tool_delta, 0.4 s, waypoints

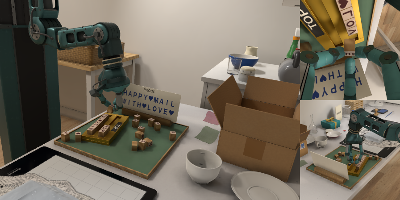R -101 320 803, -5 90 42, -47 -40 79, 13, tips 0 -18 152, 15 9 152, -8 5 149. Base. Camera 399, 3 35 94, 100 -8 0

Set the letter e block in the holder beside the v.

R506515505493497481487t500507497i493496496m500499500 B500500500
